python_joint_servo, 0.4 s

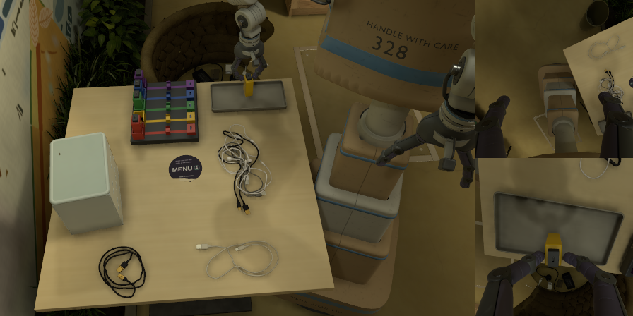R joints -32 74 -102 110 50 -27 126, -150 -430 82, 0 1 -100, 48 -88 -1, 27, tips 0 -22 146, 0 22 146. L joints 128 -4 -103 88 -76 39 -88, 345 37 457, 0 0 -100, 0 -100 0, 126, tips 0 75 146, 0 -74 147. Torso joints 631. Base. Camera 868 -156 1124, -55 -16 -82, -30 95 1
right.servo_j([-0.554, 1.290, -1.772, 1.926, 0.875, -0.476, 2.207])
right.gripper.move(0.027)
right.move_thumb(0.000, -0.022, 0.146)
right.move_index(0.000, 0.022, 0.146)
left.servo_j([2.241, -0.064, -1.803, 1.527, -1.320, 0.678, -1.542])
left.gripper.move(0.126)
left.move_thumb(0.000, 0.075, 0.146)
left.move_index(0.000, -0.074, 0.147)
torso.move(0.631)
base.move(0.000, 0.000, 0.000)

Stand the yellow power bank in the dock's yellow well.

right.servo_j([-0.543, 1.267, -1.761, 1.888, 0.847, -0.475, 2.228])
right.gripper.move(0.007)
right.move_thumb(0.000, -0.011, 0.143)
right.move_index(0.000, 0.005, 0.141)
left.servo_j([2.241, -0.065, -1.803, 1.526, -1.320, 0.678, -1.542])
